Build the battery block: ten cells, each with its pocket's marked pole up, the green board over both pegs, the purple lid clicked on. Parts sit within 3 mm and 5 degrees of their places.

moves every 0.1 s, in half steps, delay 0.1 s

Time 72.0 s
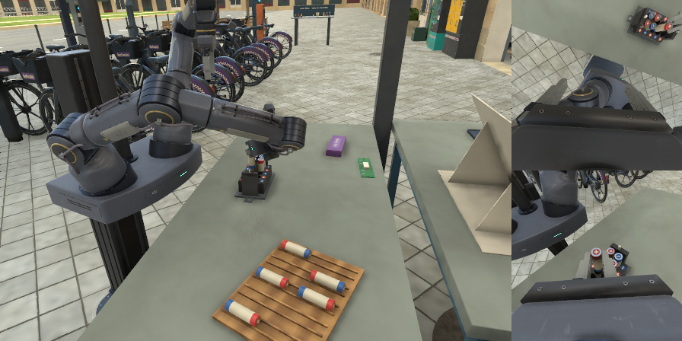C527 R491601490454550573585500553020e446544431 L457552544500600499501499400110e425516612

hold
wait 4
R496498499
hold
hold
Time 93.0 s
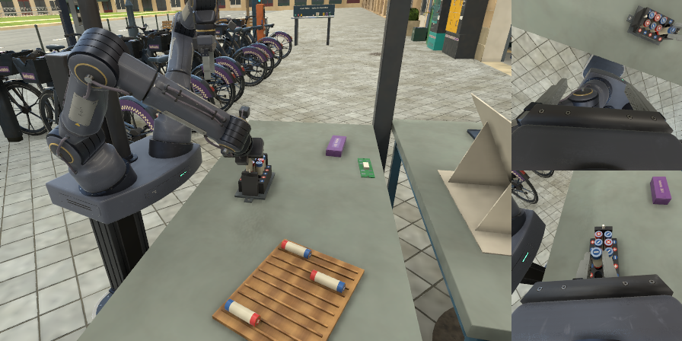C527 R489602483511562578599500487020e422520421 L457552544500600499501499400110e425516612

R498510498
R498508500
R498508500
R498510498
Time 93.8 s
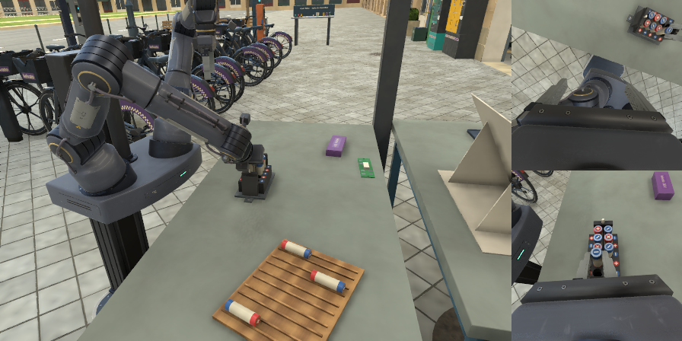C527 R489607483511562578599500487020e424523419 L457552544500600499501499400110e425516612

R498508500
R498508498
R498510498
R498510500
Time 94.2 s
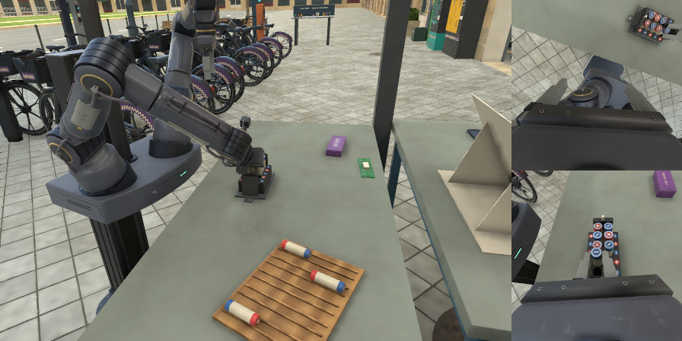C527 R490610483511562578599500487020e425524419 L457552544500600499501499400110e425516612

R498510500
R498506500500500500510
R498502498500500500505
hold
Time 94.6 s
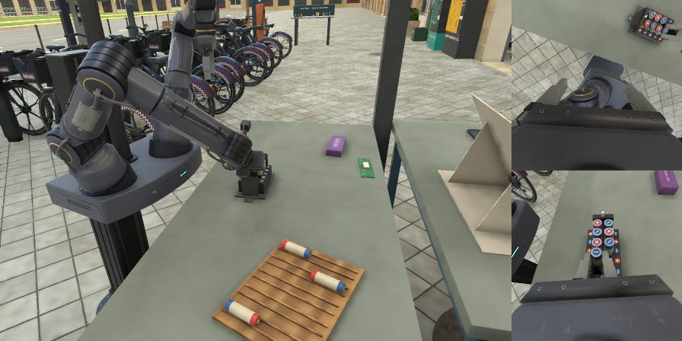C527 R490612483511562578599500487020e426525418 L457552544500600499501499400110e425516612

hold
hold
hold
hold
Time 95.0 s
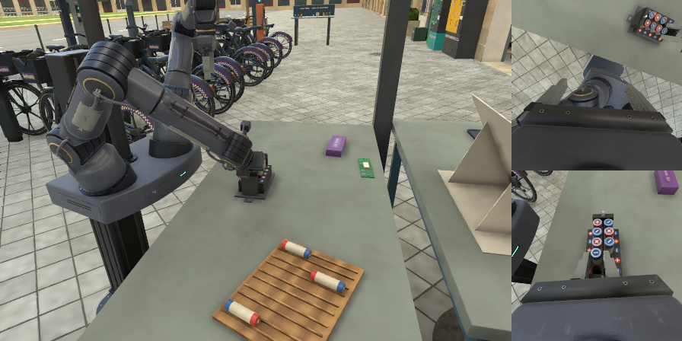C527 R490612483511562578599500487025e426525418 L457552544500600499501499400110e425516612

hold
hold
hold
hold
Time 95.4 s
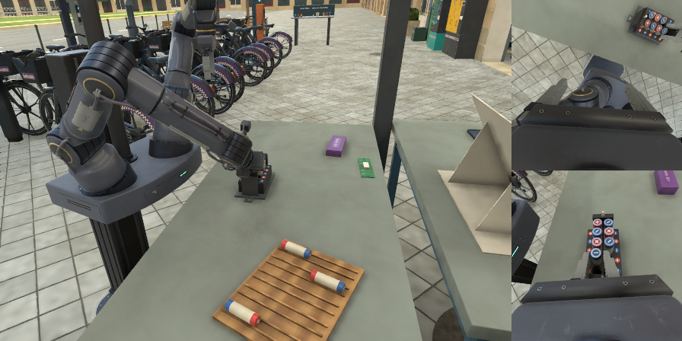C527 R490612483511562578599500487025e426525418 L457552544500600499501499400110e425516612

R498472498
R500446490496498501500
R509442461486490501500
R520456428474480502503
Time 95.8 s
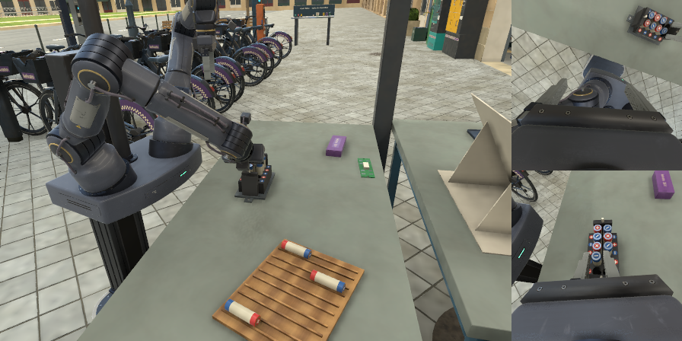C527 R490605481509563577599500488025e424522420 L457552544500600499501499400110e425516612

R524478406461474501500
R524494400455468500506
R526504400452466499500
R528510397452466495500
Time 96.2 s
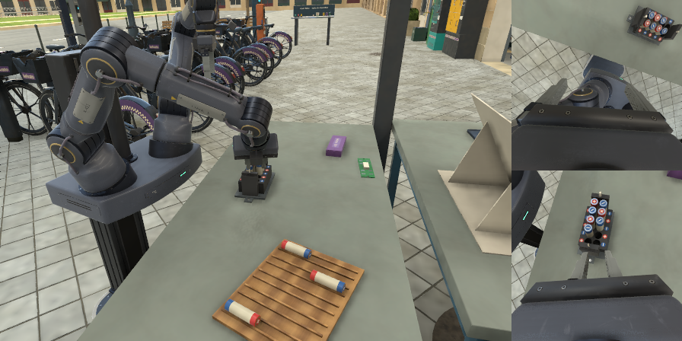C527 R495601464497580560600499505031e426519426 L457552543500600500501500400110e425516612

R528514397453466490500
R530514397452466488504
R532516398454466486500
R533518396453464482503
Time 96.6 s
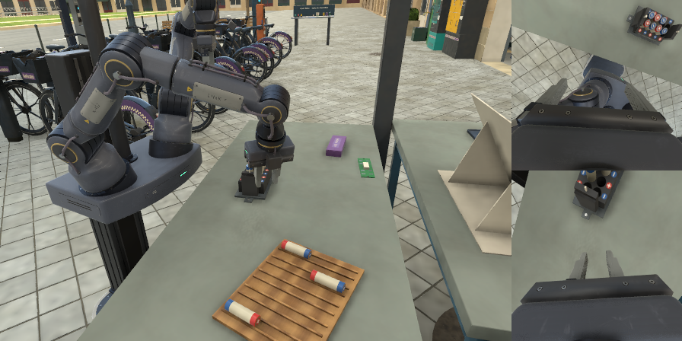C527 R503603440492597524595500532035e432522431 L457552544500600499501499400110e425516612

R535520395454464480500
R536520397456466477500
R536520399459466474500
R539520401460464470500
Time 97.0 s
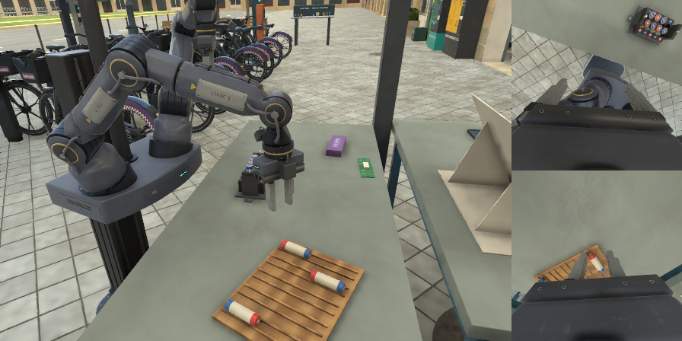C527 R511607418506599491584500555038e434523433 L457552544500600499501499400110e425516612

R539522403462464468500
R539524403464466467503
R541528402465466465500
R540534407472468466500
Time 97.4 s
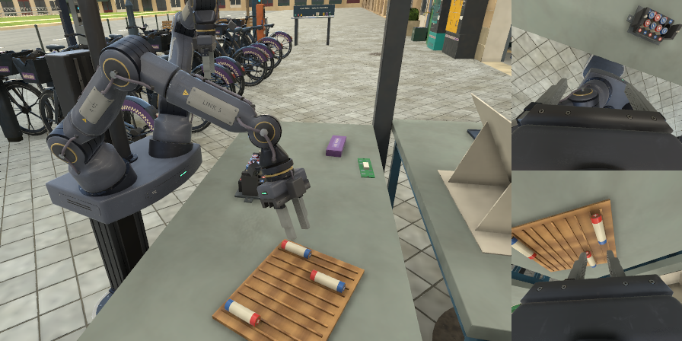C527 R520612397532590470567500574038e432523431 L457552544500600499501499400110e425516612

R532540423480476474500
R520540444488486484500
R510526473
hold
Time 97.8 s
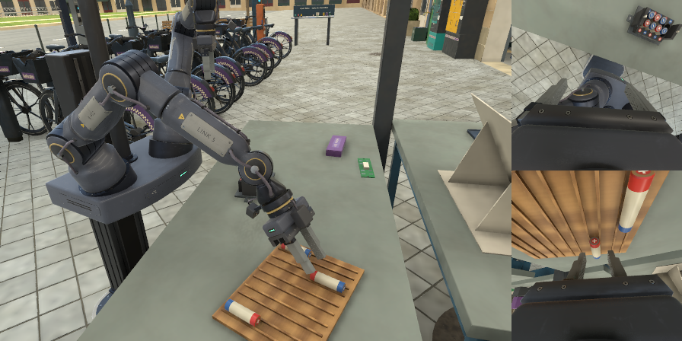C527 R526619382550579465556501583041e434530424 L457552543500600499501499400110e425516612

hold
hold
hold
R498520500500500500492
R496536501500502500460
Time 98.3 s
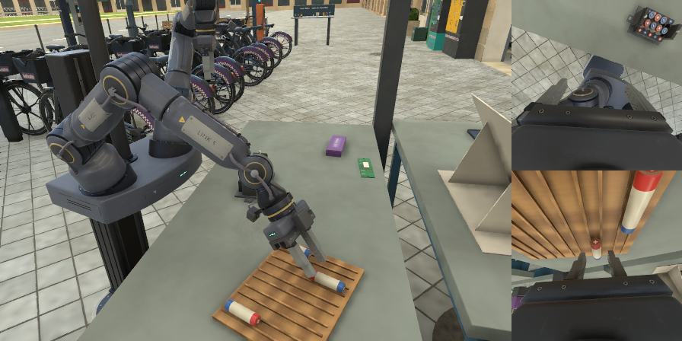C527 R527620382551579466556500583041e434531424 L457552544500600499501499400110e425516612

R496528501
R498508500
hold
hold
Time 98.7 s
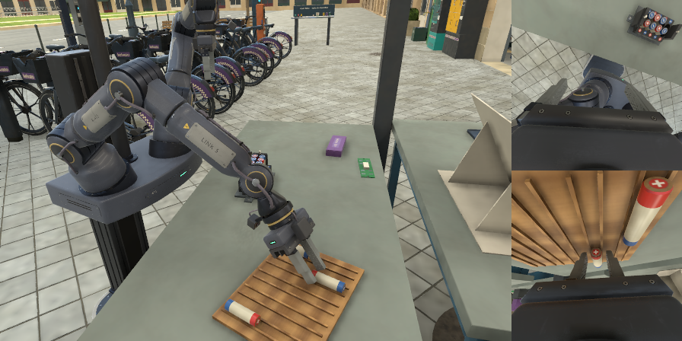C527 R526625383551579465556500583028e436533424 L457552543500600499501499400110e425516612

R498498500
R498494502
R496474509
R493450522503500503500e477470497
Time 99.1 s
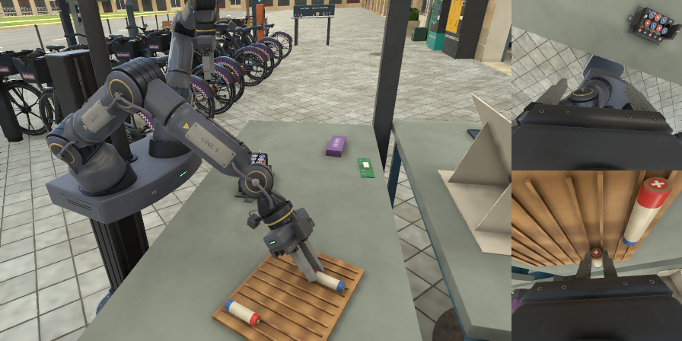C527 R526625383550579465556500583020e436533424 L457552543500600499501499400110e425516612

R482434554514506515500e471462500
R470432585523510530500
R465436609530512540500
R462444611535514543500
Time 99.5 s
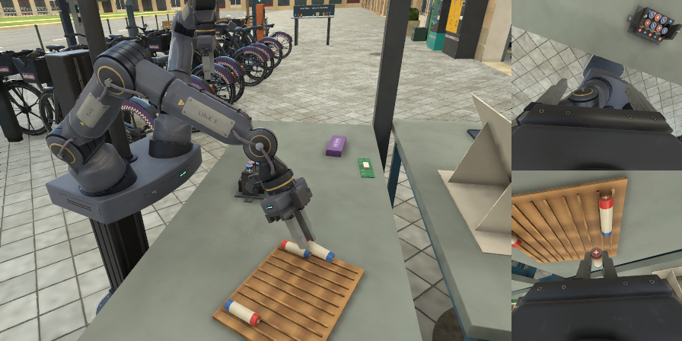C527 R522611396536589473560500580020e432526426 L457552543500600500501500400110e425516612

R461448616539514544500
R459450618541514544500
R458452622541516544500
R459452626542516542500
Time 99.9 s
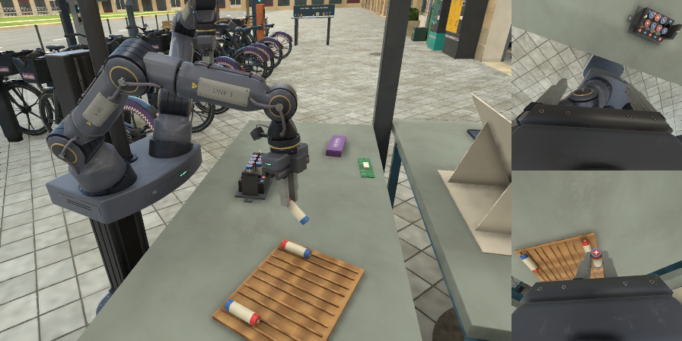C527 R514601420504600496569500573020e434525431 L457552544500600499501499400110e425516612

R460454628544516541500
R460456628546514541500
R460462630546514539500
R462468628545516537500
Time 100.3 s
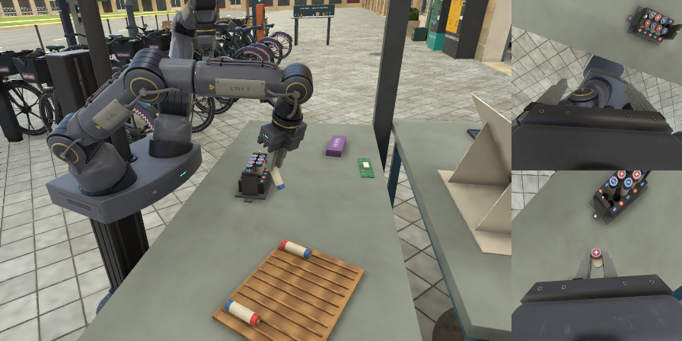C527 R506591447476593528576500564020e441531435 L457552544500600499501499400110e425516612

R462478630549516536500
R464492627549514534500
R469524606539512526500
R476554583529510518500
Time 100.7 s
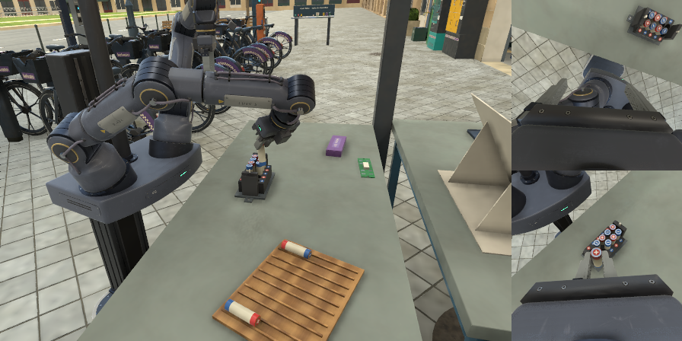C527 R498588473460571558583500556020e443535436 L457552544500600499501499400110e425516612

R485570549517506511500
R494568520
R498542502
R498516498
